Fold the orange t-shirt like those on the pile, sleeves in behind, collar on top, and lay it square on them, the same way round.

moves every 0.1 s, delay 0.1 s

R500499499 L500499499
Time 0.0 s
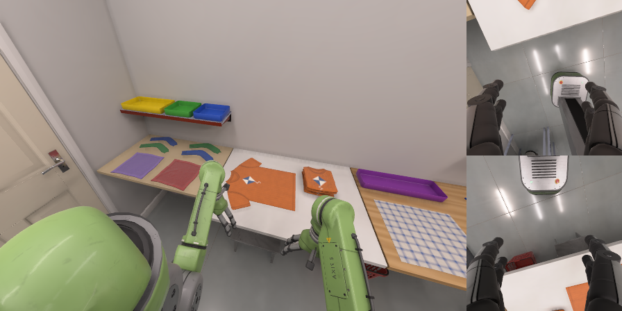C535 R561652322500600500417500555126t518426647i518574647m482574647r482426647e553610248 L483652359500600500583500445126t518574647i518426647m482426647r482574647e469614287 E534535

B502501501
B506502502
R500500499 B513504504
B520506507
B526508509
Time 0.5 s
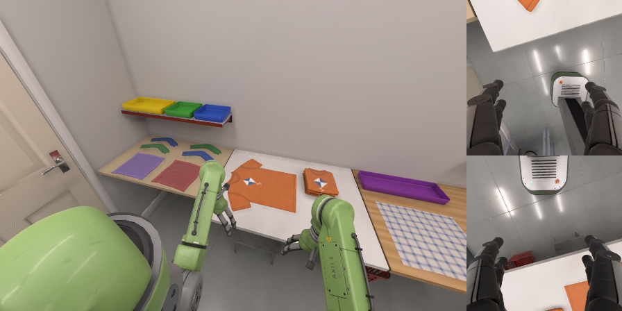C535 R562651323500600500417500555126t518426647i518574647m482574647r482426647e553610249 L483651360500600500583500445126t518574647i518426647m482426647r482574647e470615288 E534535

B532510511
B537513513
B542514515
B546515517
B550517518
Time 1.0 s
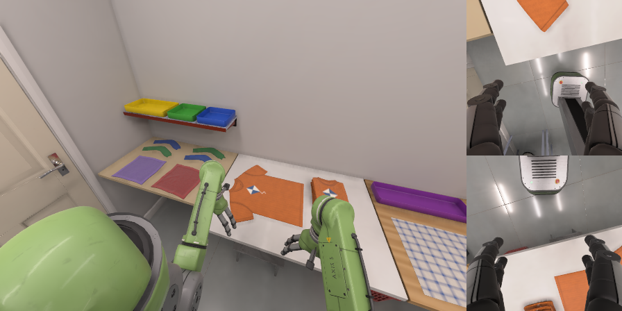C535 R562652322500600500417500555126t518426647i518574647m482574647r482426647e552610246 L483652359500600500583500445126t518574647i518426647m482426647r482574647e469614286 E534535

B554518519
B557519520
B558519521
B560520521
B561520521
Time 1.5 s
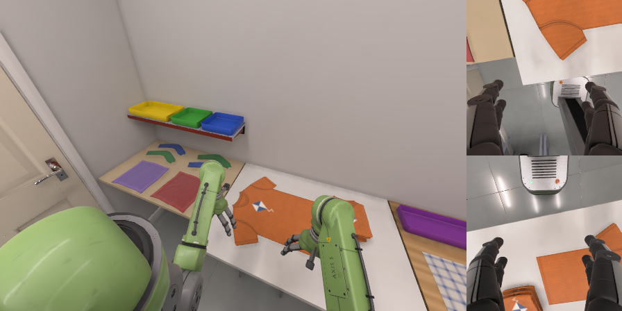C535 R561652322500600500417500555126t518426647i518574647m482574647r482426647e552610245 L483652359500600500583500445126t518574647i518426647m482426647r482574647e469614285 E534535

B560520522
B558520521
B557520520
B556519519
B552517519
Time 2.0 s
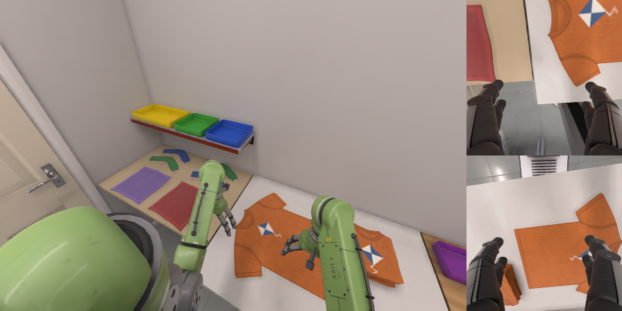C535 R561652322500600500417500555126t518426647i518574647m482574647r482426647e552610244 L483652359500600500583500445126t518574647i518426647m482426647r482574647e469614284 E534535

B549516518
B544515516
B539513514
B534511512
B529509510
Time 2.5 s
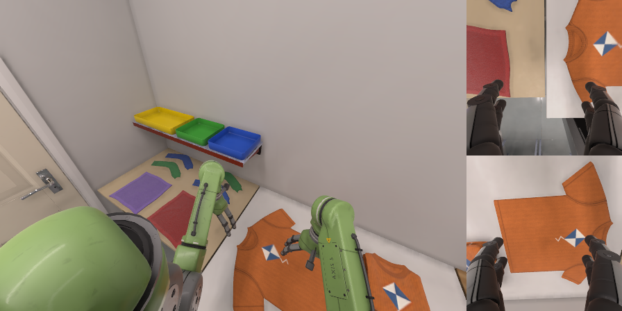C535 R561652321500600499417500555126t518426647i518574647m482574647r482426647e552610245 L482652358500600500583500445126t518574647i518426647m482426647r482574647e469614284 E534535

B522507508
B516505506
B509503503
hold
hold
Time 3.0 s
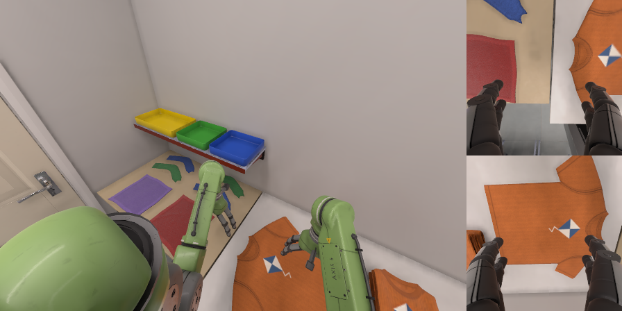C535 R561652321500600499417500555126t518426647i518574647m482574647r482426647e552610247 L483652358500600500583500445126t518574647i518426647m482426647r482574647e469614286 E534535

hold
E488505
E462518
E428533
E398548
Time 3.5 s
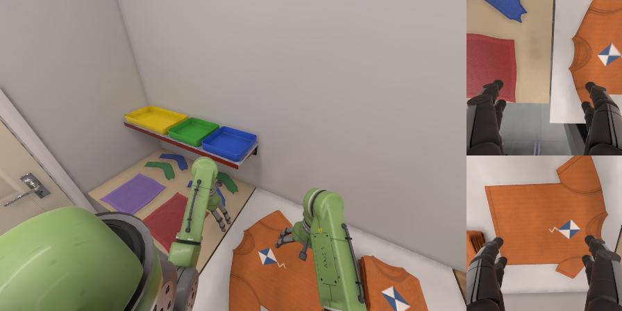C537 R554651327500600500412500548126t518426647i518574647m482574647r482426647e551609253 L473651358500600500588500452126t518574647i518426647m482426647r482574647e465614286 E529538

E381556
E382555
E400547
E433531
hold
